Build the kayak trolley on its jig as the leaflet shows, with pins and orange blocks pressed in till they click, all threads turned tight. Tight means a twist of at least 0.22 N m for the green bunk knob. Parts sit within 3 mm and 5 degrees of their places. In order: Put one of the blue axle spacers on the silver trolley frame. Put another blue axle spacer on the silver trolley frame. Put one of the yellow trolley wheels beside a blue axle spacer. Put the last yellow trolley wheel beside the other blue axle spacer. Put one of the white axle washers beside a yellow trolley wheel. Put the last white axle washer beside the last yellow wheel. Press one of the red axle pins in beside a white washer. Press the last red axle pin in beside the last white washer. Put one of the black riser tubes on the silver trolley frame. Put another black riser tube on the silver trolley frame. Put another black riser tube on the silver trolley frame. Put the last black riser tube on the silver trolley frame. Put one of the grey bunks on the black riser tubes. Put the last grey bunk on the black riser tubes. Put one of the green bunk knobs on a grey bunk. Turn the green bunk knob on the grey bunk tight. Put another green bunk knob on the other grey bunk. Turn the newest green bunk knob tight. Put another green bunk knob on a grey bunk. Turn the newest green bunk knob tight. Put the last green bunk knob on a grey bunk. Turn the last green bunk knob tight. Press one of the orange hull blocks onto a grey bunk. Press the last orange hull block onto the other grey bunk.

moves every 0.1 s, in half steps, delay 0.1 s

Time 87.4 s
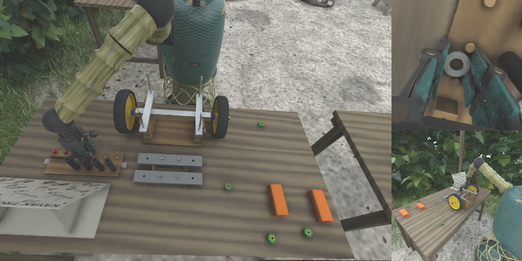C555 R397680345499600500504500400029e476558412

R500450508
R504448507500500494500
R506454511503500486500
R503462523501500473500e448464521
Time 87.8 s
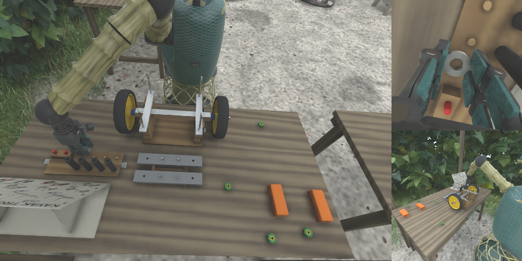C555 R397669347504600501505500400029e474552416

R504468535501500462500
R507478547501502451500
R507486555503502441500
R507490561503502435500e349474530
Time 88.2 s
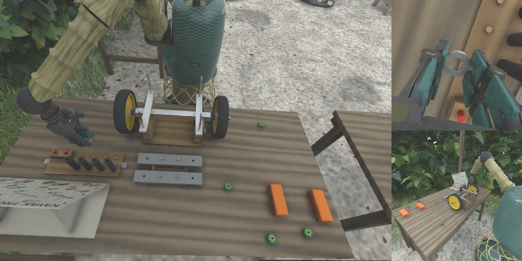C555 R399664357537593501504499400029e452543423

R506490562503502432500e344488531
R507490564501502431500e344502531
R507490564501502431500
R506490565503502432500
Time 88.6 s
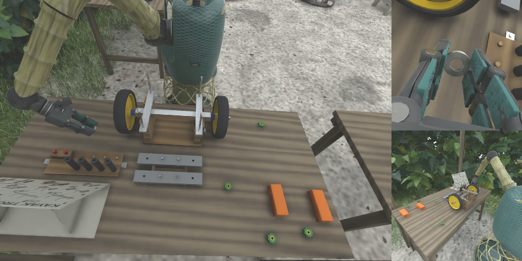C555 R401662370577563500501498400029e420542430

R504490564503502432500
R509490559503502435500e376542528
R509492554503502443500e394544527
R516492544501502453500e400540538
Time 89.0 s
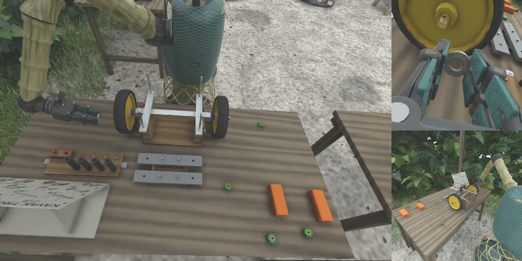C555 R403660383598522499499499400029e394550438

R518492535501500462500e405534547
R524494524500500475500e436524533
R530498516501500484500
R533498507501500493500
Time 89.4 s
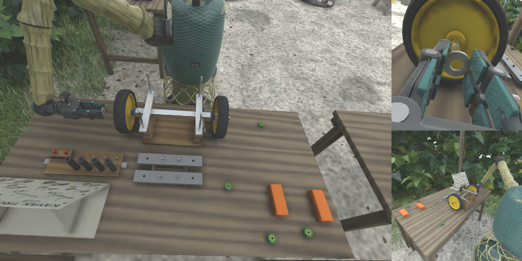C555 R408659388600501499499500400029e380555445

R530498504
R521498501
R511500500
R506500500
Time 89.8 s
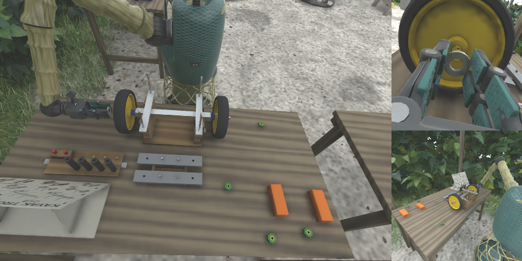C555 R412659389600500498498500400029e381555444

R506500500
hold
hold
R503498500
R506498500
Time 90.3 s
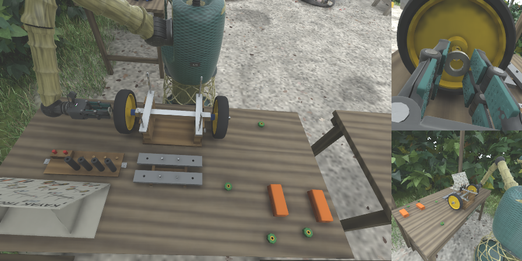C555 R413659389600500498498500400029e381555444

R513498501
R518500501
R523500500
R523498500500500503500
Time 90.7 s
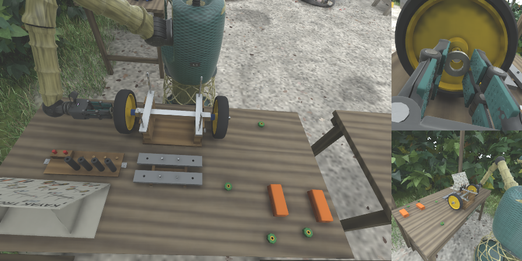C555 R416659389600500499499500400029e382554444

R523498500
R521498501
R521500501e511496494
R523500500e511496494
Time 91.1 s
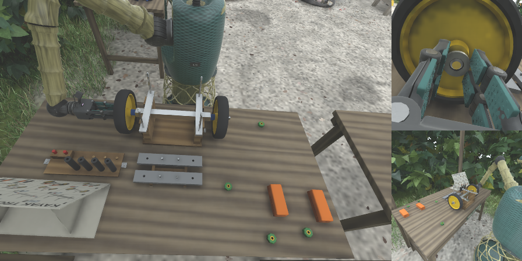C555 R420659388600501498498500400029e385552443

R521498501e508498497
R516498501e506498497
R513500499e506498497
R510500499e503500497
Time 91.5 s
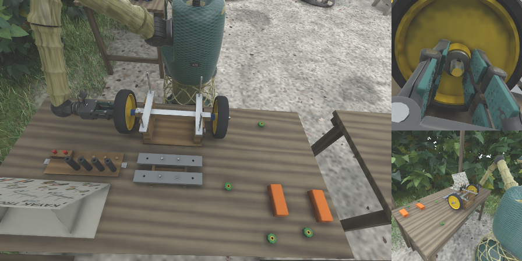C555 R425659388600501498498500400029e386552442

Re501500499
R503498500
hold
hold
R503498500500500500512
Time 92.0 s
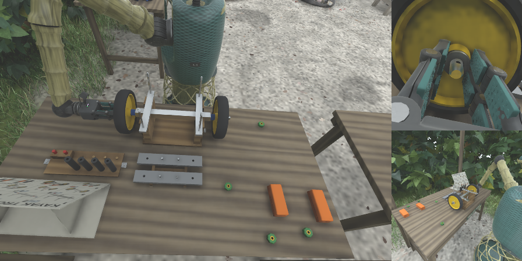C555 R425659388600501498498500400029e386552442

hold
hold
hold
R501500501
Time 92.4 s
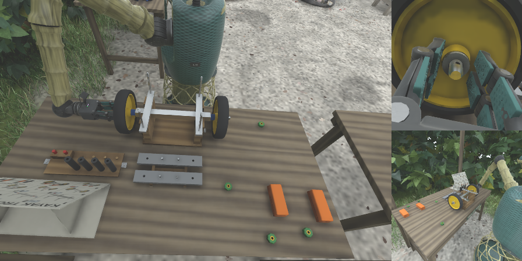C555 R425659388600501498498500400041e386552442

R500500503
hold
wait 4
R503500500
R504500499
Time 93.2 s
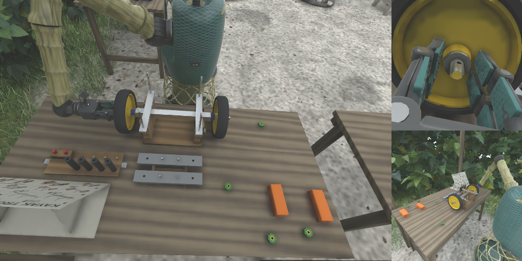C555 R425659388600501498498500400041e386552442

hold
hold
hold
R494498500
R487496499
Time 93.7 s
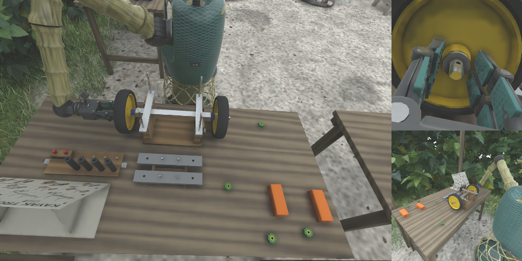C555 R425659388600501498498500400041e386552442

R475494500
R463490500
R456490496494496506500
R456490490489490511486e506496500
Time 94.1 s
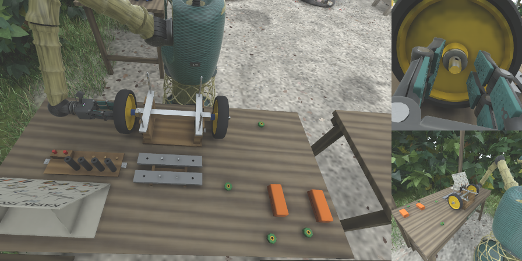C555 R417658388600503499500499400041e384552444

R458490480480484520500e517492494
R459490470472476528500e525488491
R459490465463470537500e534482489
R459492459458464542500e544476487
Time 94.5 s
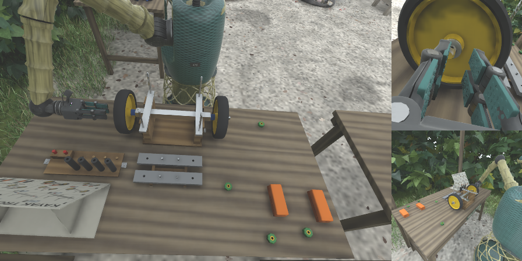C555 R409656383597520511515484402027e389549443

R462492453453462547500e554472489
R463492452452462548500
R460492452452460548500
R459492451452460548500
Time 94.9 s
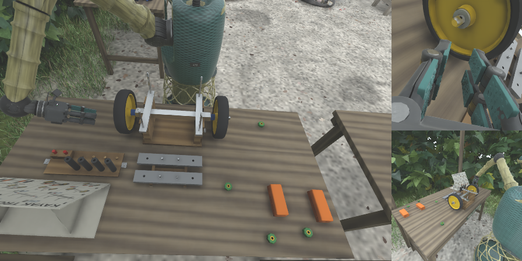C555 R398654372575562524554463425027e400543441

R460492449451460550500
R462492451452462551500
R460490449452462551500
R460490449452460548500
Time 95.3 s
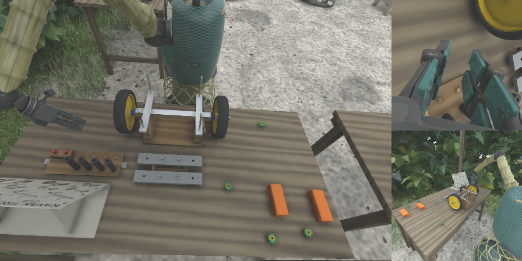C555 R390653362545588516582467453027e412535443

R462492451453462547500
R463496455456466544500
R470502462463472537500
R477510472472478528500
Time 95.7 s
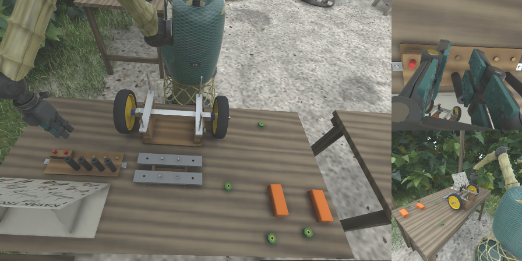C555 R381651352512599493598487486027e419529448

R484522479479484521500
R490528487486490514500
R497532494493496507500
R499532499
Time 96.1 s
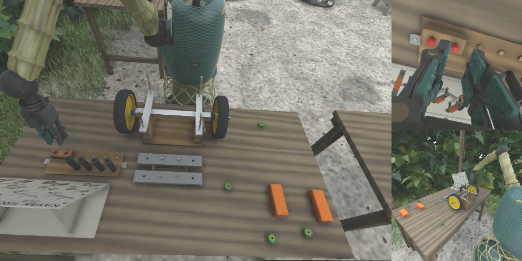C555 R378656348500598481600500498027e419530447

R499526501499500501500
R500516503
hold
hold
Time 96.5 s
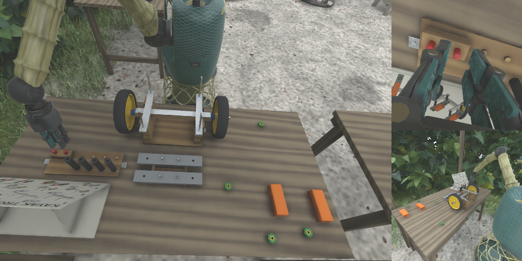C555 R377661348499598480600500498027e418531446

hold
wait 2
R503500500e470502513
Re445504524
Re439506527
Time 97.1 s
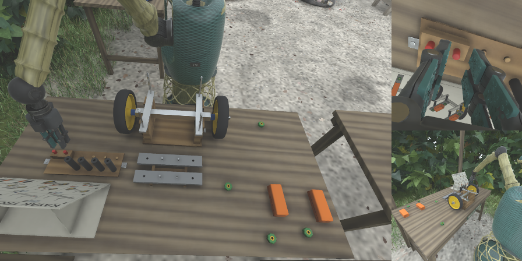C555 R378661348499598480600501498027e412531449

Re441510526
Re441512526
Re442514524
Re441518526
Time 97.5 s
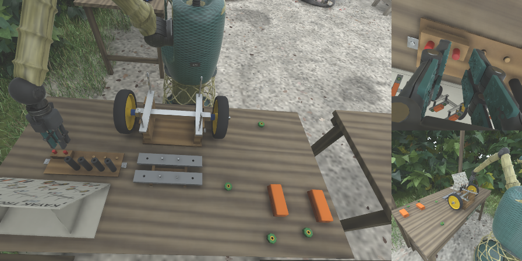C555 R378661348499598480600501498027e400533454

R499498501e438522526
Re438524526
Re439526524
R501500501e438530523
